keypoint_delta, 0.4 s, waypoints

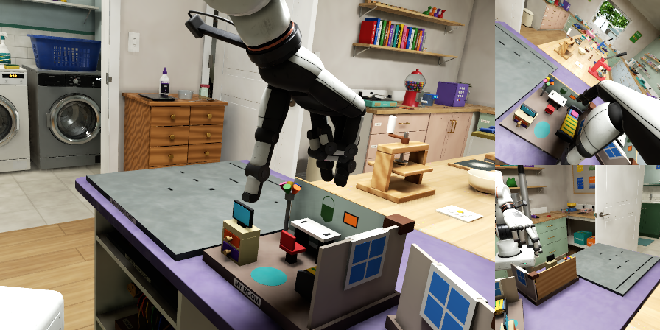R 88 175 586, 4 100 3, 79 -5 61, 136, tips 21 -16 175, 34 147 178, 9 149 178, -14 57 94, -31 55 84. Base. Camera 378, 2 26 96, 100 -10 0

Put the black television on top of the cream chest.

done
